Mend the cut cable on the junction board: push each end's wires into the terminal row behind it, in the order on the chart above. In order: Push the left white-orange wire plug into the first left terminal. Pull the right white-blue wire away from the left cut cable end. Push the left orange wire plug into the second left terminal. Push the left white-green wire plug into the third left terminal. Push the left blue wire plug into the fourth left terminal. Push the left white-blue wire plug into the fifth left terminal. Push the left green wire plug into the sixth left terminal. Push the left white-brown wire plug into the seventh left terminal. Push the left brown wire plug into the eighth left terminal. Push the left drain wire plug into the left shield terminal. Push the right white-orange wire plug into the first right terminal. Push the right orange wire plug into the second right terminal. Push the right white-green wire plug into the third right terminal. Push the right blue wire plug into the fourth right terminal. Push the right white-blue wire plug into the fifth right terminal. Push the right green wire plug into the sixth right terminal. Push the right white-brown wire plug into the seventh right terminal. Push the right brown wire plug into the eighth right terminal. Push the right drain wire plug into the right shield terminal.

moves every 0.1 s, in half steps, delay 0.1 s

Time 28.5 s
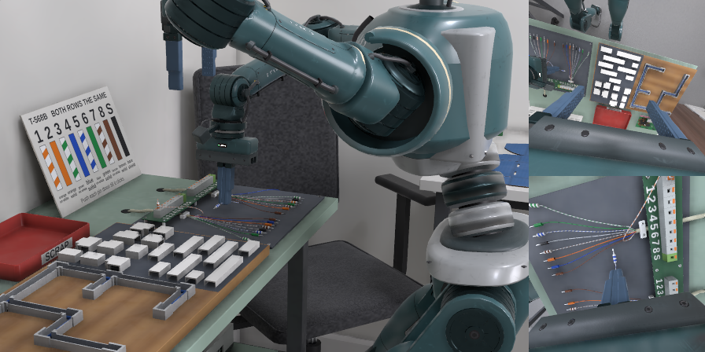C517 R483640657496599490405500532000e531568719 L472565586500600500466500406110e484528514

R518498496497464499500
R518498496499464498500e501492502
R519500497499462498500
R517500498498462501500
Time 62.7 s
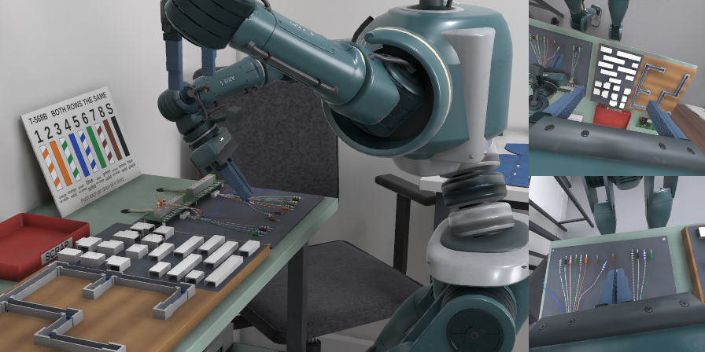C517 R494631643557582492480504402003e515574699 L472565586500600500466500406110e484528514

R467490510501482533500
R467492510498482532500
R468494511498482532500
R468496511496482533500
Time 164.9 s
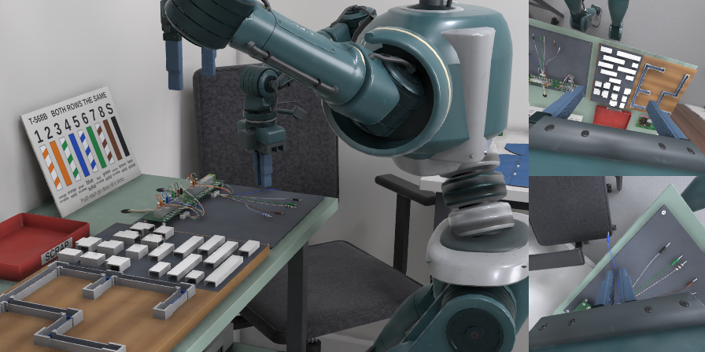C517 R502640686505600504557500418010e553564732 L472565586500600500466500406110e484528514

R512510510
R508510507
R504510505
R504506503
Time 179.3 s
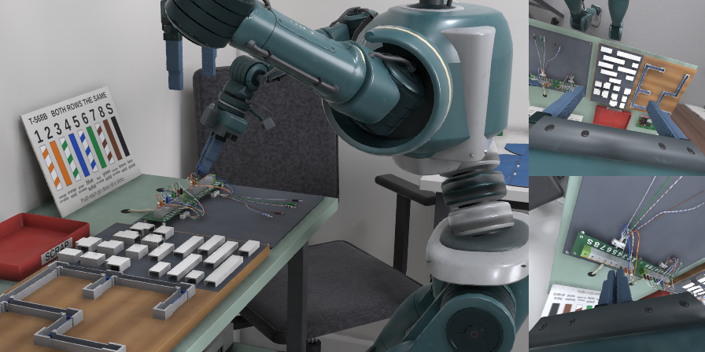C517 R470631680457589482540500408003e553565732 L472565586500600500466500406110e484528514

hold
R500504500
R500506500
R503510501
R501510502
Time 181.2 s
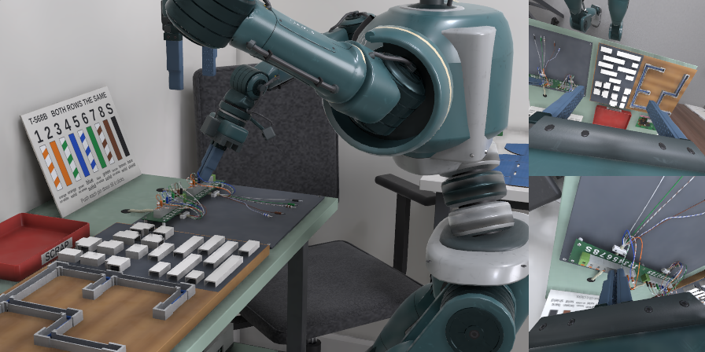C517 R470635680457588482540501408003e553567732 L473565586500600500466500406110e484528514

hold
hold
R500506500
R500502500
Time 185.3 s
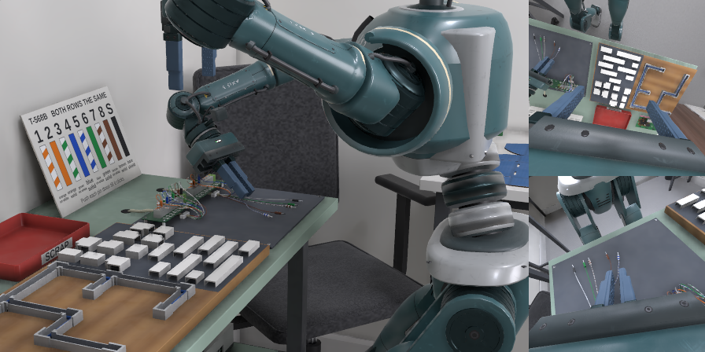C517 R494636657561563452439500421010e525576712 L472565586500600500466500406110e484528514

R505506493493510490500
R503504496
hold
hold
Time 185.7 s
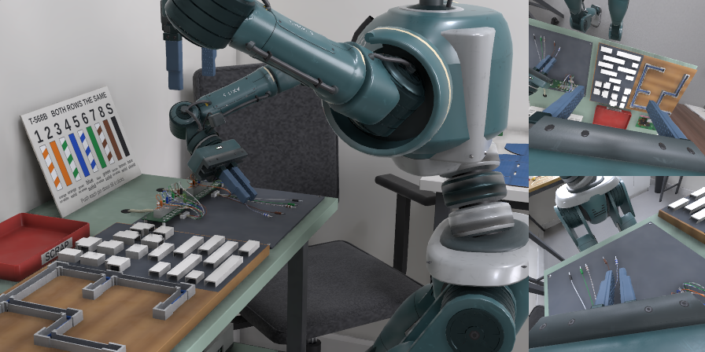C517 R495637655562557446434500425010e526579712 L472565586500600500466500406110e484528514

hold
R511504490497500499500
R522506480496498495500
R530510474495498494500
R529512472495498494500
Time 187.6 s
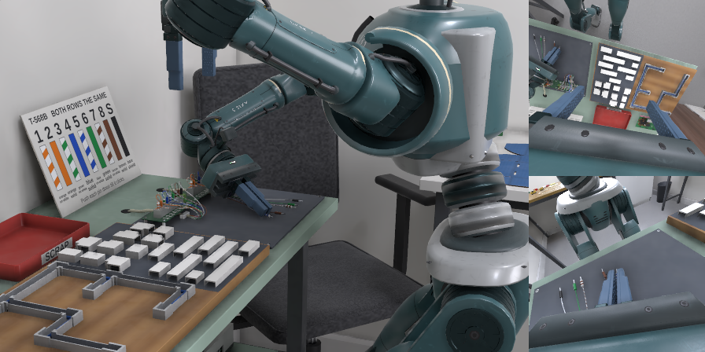C517 R503641649565551444435500424003e528584712 L472565586500600500466500406110e484528514

R494484514512486516500
R493476526515482522500
R493474535515480526500
R492476542515478526500e506450517
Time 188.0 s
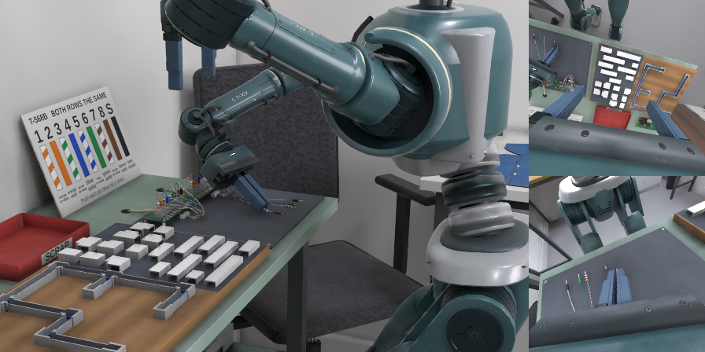C517 R502638651564562454442499418003e527579713 L472565586500600500466500406110e484528514

R492478546515478526500
R492478546515478526500
R492478546513480527500
R492478548513480527500
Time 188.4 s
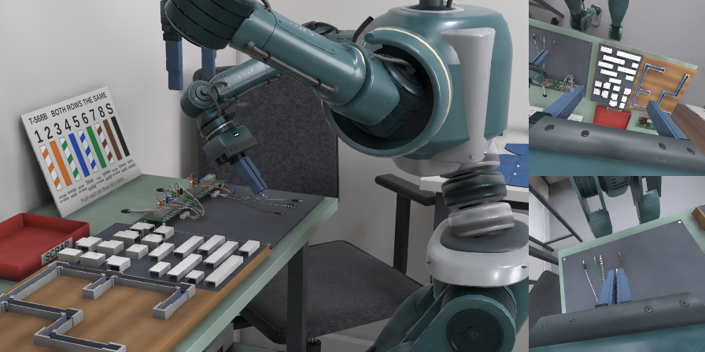C517 R500634661556577471456498410003e529570717 L472565586500600500466500406110e484528514

R489480546513480527500
R486484540511478528500
R483488533508478530500
R481492525506478530500
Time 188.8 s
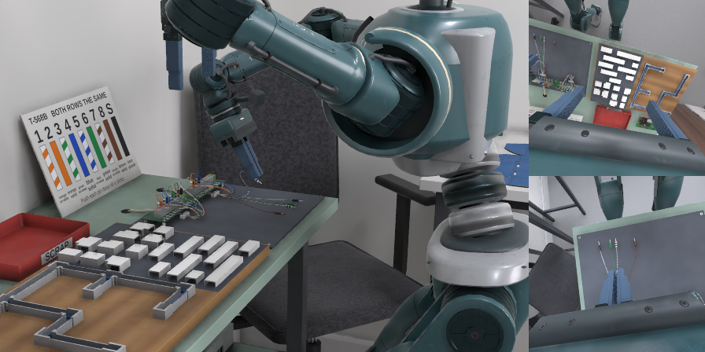C517 R498630670542589485470499405003e534563721 L472565586500600500466500406110e484528514

R478494520503480530500
R478496518502480530500
R476496519502480530500
R476496519502478532500e525486515
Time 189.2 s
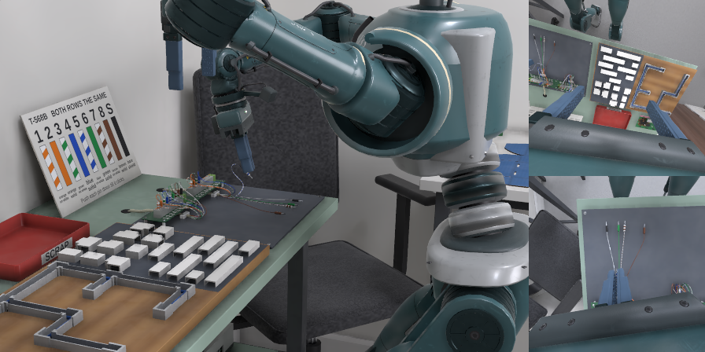C517 R494628674524597493485496401003e538561724 L472565586500600500466500406110e484528514

R476496519502478532500
R478498518502480532500
R476498519502480530500
R476496519502480530500
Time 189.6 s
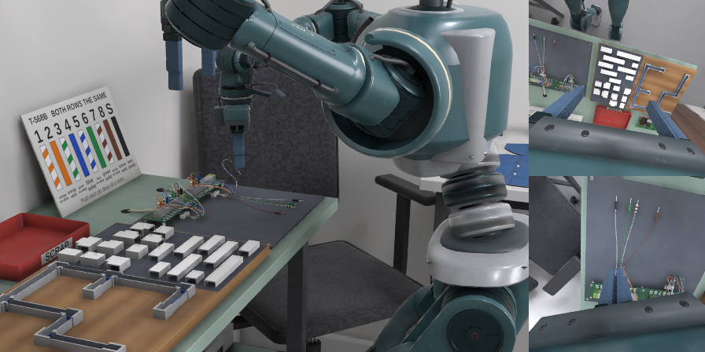C517 R489628678502600496501496400003e544559728 L472565586500600500466500406110e484528514

R475498517502480530500
R474500515502480530500
R470504512499478530500
R467508510494478529500
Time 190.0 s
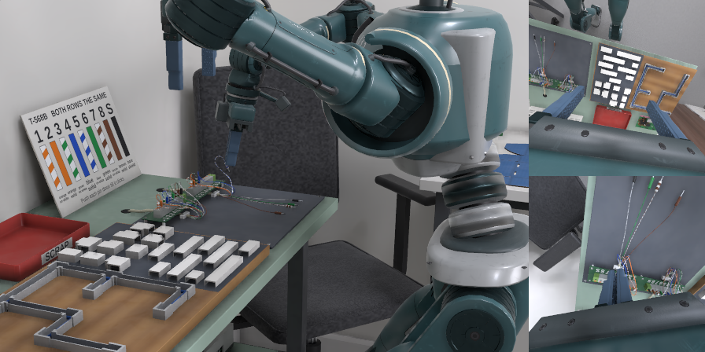C517 R484627681481598496517499401003e551560731 L472565586500600500466500406110e484528514

R463512507492480529500
R461512506493480530500
R464512504493482526500
R470510503493484521500
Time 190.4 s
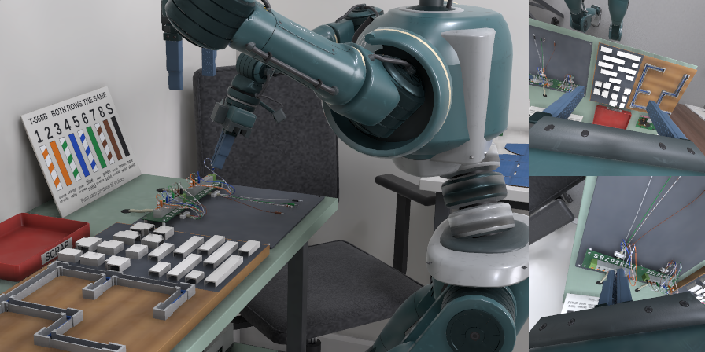C517 R476629683462591487532499405003e557564733 L472565586500600500466500406110e484528514

R479506503495488516500
R489502501
R496500500499498503500
hold
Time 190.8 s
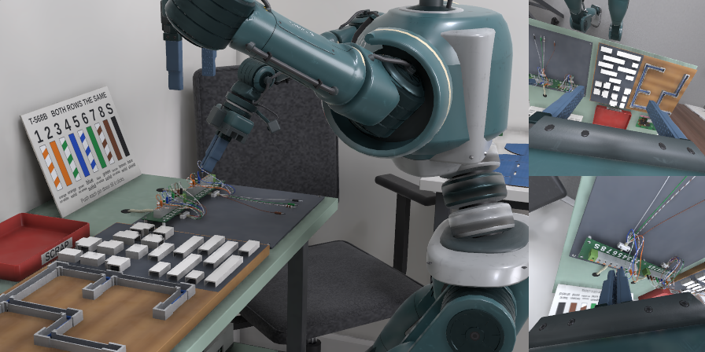C517 R472631683453586479540500408003e559566734 L472565586500600500466500406110e484528514

hold
hold
R502504499
R501508497
R499510498
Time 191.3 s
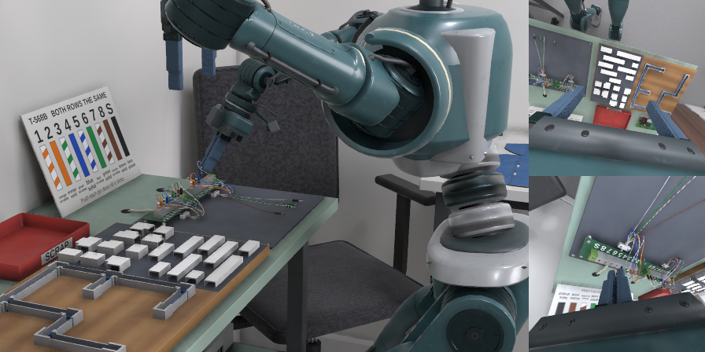C517 R471631683453586479540500408003e559567734 L472565586500600500466500406110e484528514

R500512500
R500512500
R500510500
R500508500
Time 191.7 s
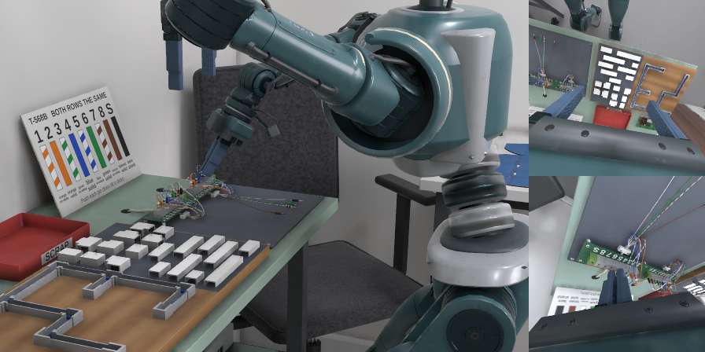C517 R471633683453586479540500408003e559568734 L472565586500600500466500406110e484528514

hold
hold
hold
R500508500
R500514500
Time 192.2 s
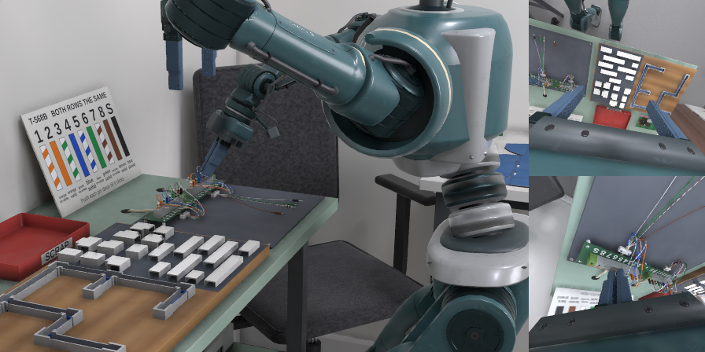C517 R471634683453586479540500408003e559568734 L472565586500600500466500406110e484528514

R500516500
R500516500
hold
hold
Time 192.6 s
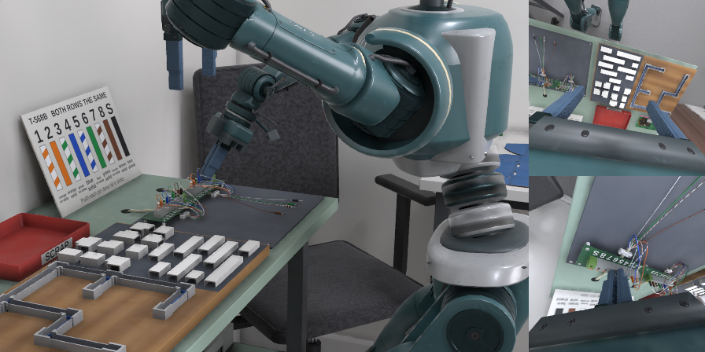C517 R471635683452585479540500408003e558569734 L473565586500600500466500406110e484528514

hold
R503506501
R503502501
R500500500
R500498500
hold
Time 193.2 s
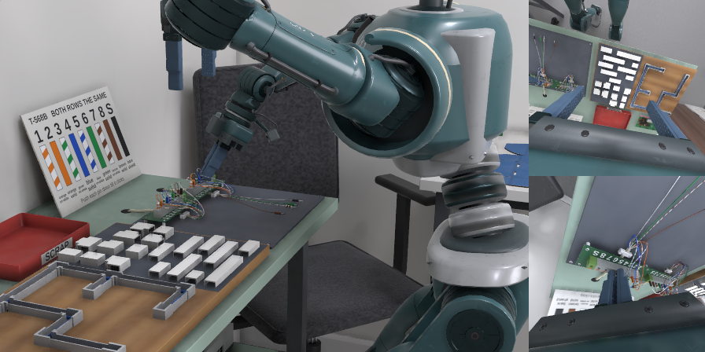C517 R471635683453586479540500408003e558569734 L472565586500600500466500406110e484528514

R500498500500500500510
R500498500500500500507
hold
hold
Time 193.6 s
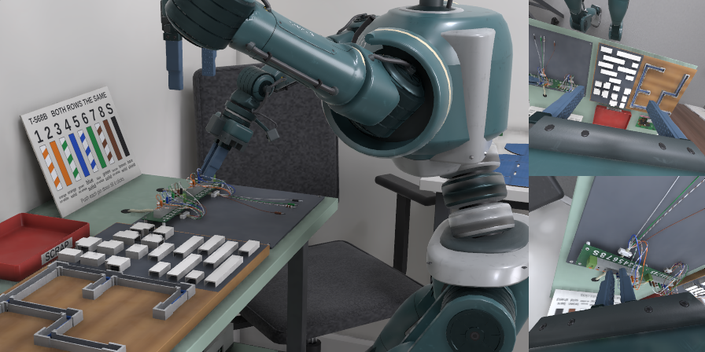C517 R471635683453586479540500408010e558568734 L472565586500600500466500406110e484528514

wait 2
R505490502503504492500
R513478503507510483500
R515472499508514476500
R521476497507516470500e463468489
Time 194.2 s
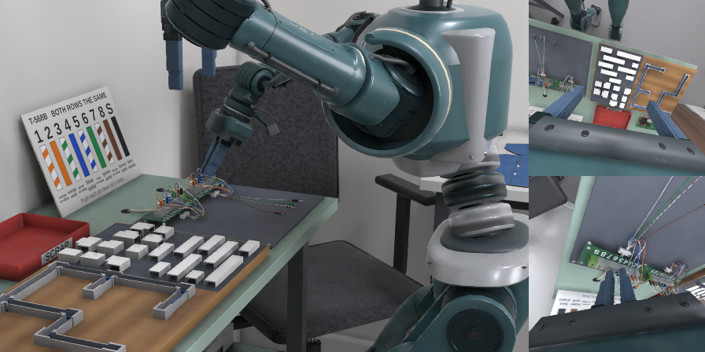C517 R472633684457589483537500407010e557567733 L472565586500600500466500406110e484528514

R525482492508516467500
R529490490508516467500
R530494488506518466500
R529494486506518466500
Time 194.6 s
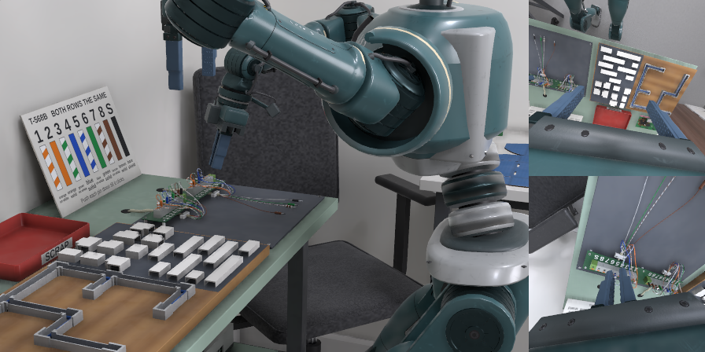C517 R477629682477597492526498404010e549561730 L472565586500600500466500406110e484528514

R530494483506518466500
R530496483507518463500
R531496485507518463500
R529496486505516464500
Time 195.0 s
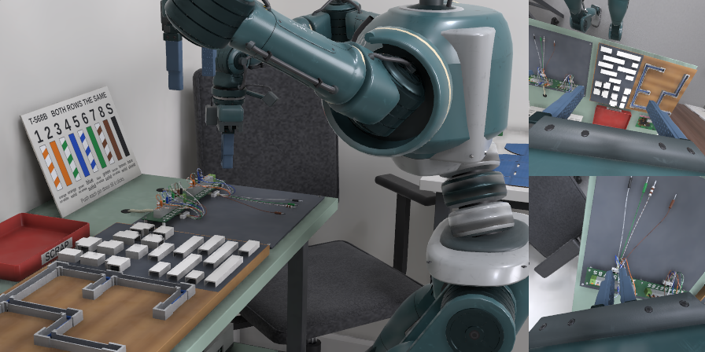C517 R484628679501600498513498401010e541559726 L472565586500600500466500406110e484528514

R529500486501516466500
R529506486499516467500
R529512486498516465500
R529516486497518466500
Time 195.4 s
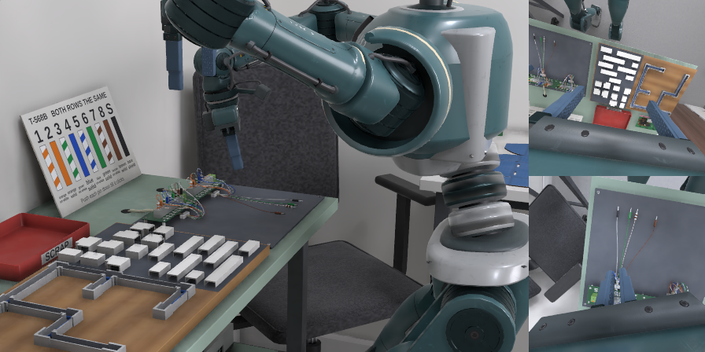C517 R490628677525597499500498400010e534559721 L472565586500600500466500406110e484528514

R529516486497518466500
R529516486496518464500
R528516484494518465500
R528516484495518467500
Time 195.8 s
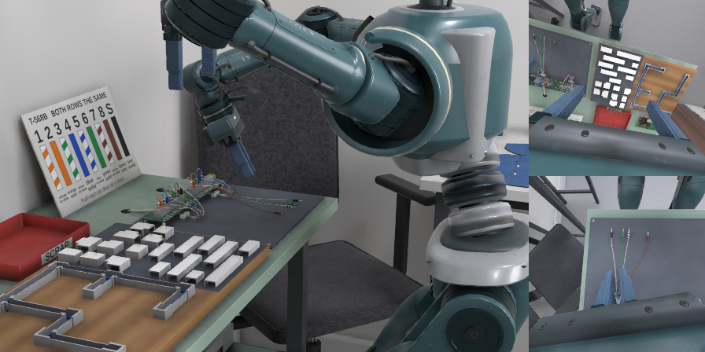C517 R496631674548587492487498401010e530564718 L472565586500600500466500406110e484528514

R526516485495516467500e486522485
R527516487495516467500
R525516488492516466500
R525518488490516467500
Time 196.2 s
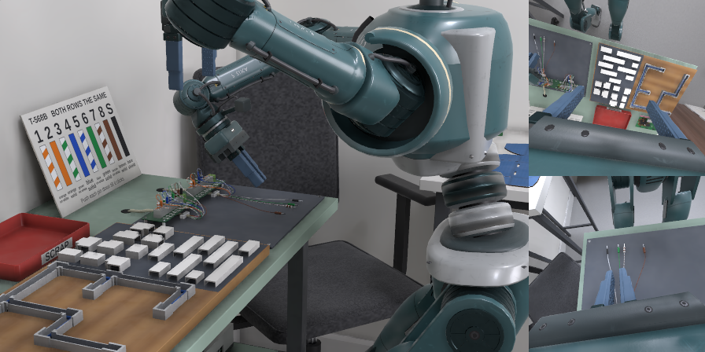C517 R501634671566573482475499403010e527569715 L472565586500600500466500406110e484528514

R522518489491514473500
R516514492492512479500
R509508496497508488500
R505504497499504494500
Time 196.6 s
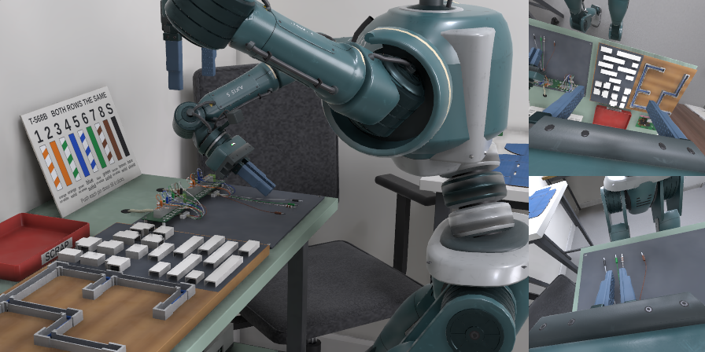C517 R506637668577557471465500406010e526576713 L472565586500600500466500406110e484528514

hold
hold
hold
R512502497493498499500
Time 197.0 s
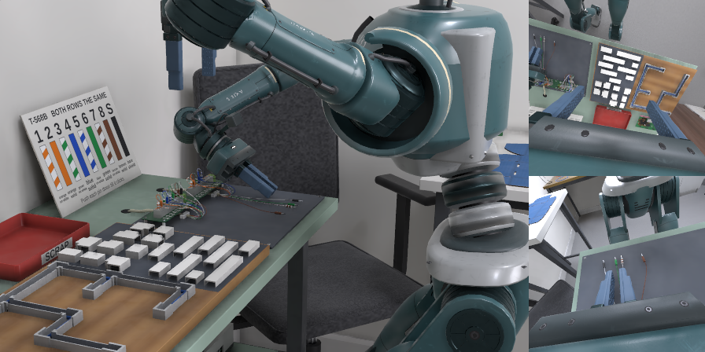C517 R506638668578554469463500407010e526577712 L472565586500600500466500406110e484528514

R525504492487498500500
R537506489483498497500
R538506486483498497500
R530510488486498498500
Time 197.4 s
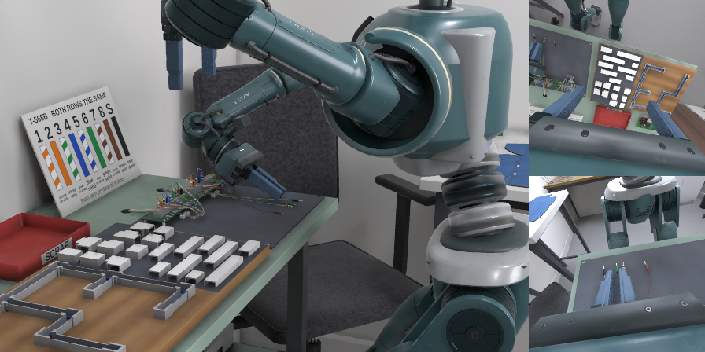C517 R512639666579550465464492407010e529579715 L472565586500600500466500406110e484528514

R519510493491500500500
R512510497
R505508497
R502506499
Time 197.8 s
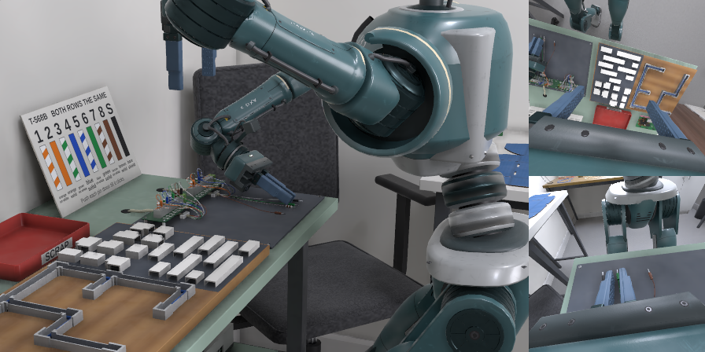C517 R516641665579548463464487407010e532581717 L472565586500600500466500406110e484528514

hold
hold
R502504499500500500490
hold
hold
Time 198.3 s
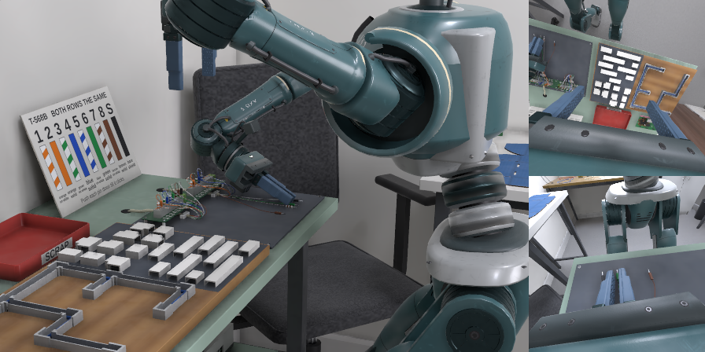C517 R516641665579548463464487407004e532582717 L472565586500600500466500406110e484528514

hold
R499500503504498505500
R494492505508494512500e498474505
R487482509511492522500
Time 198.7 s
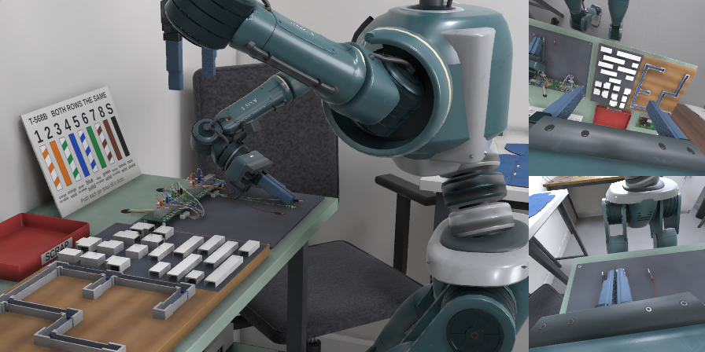C517 R516641665579550464466487407003e532581717 L472565586500600500466500406110e484528514

R478474511514488529500
R474472515514488533500
R470472517514486533500
R469474519514486533500
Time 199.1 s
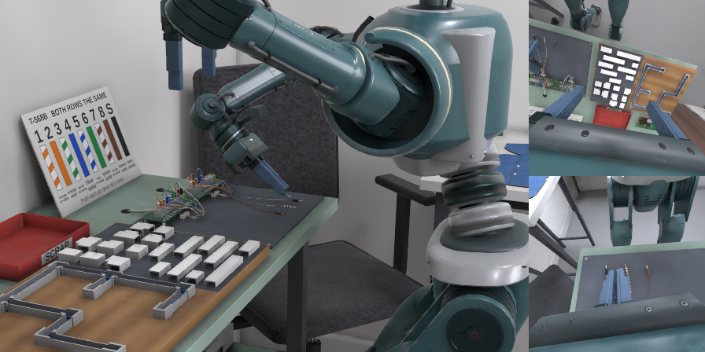C517 R511636668569568476476490404003e532573719 L472565586500600500466500406110e484528514

R469476519513486531500
R469476518511486532500
R469478518510484533500
R469482518508484534500
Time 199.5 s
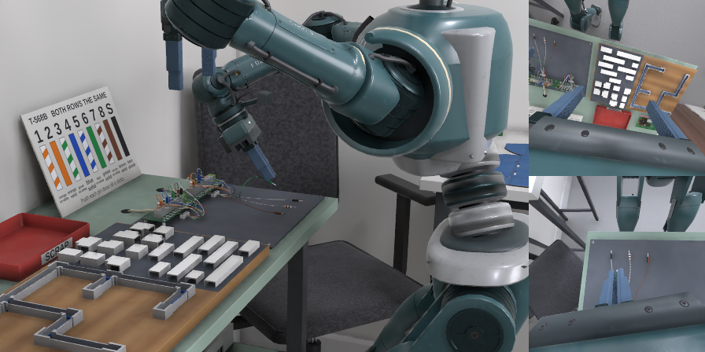C517 R505630671552584489488494401003e533566721 L472565586500600500466500406110e484528514

R467490519504486536500
R467494519502484535500e524482517
R465494519500484536500e526480516
R464496518500484536500
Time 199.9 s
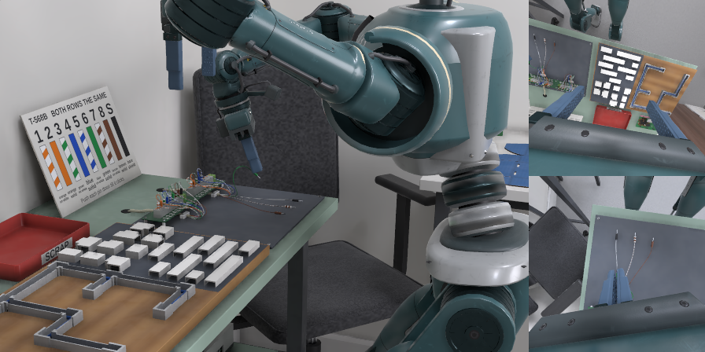C517 R498628675530595496501495400003e537561724 L472565586500600500466500406110e484528514

R467498519500484536500
R465494519498482537500
R465496519498482537500
R464496518499484534500
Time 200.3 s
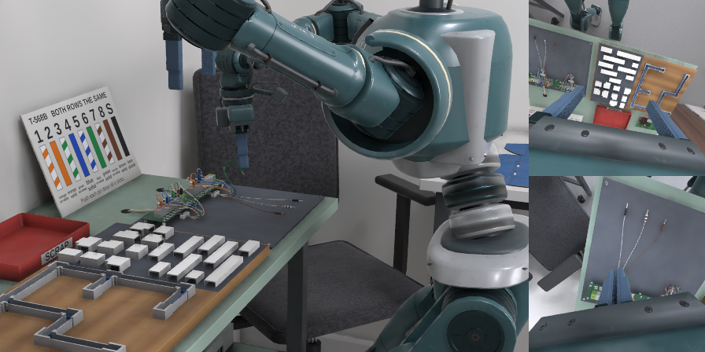C517 R490627679505600497514496401003e543559727 L472565586500600500466500406110e484528514

R464498518499484534500
R464500518497484535500
R462506518494484534500
R461512517492484533500
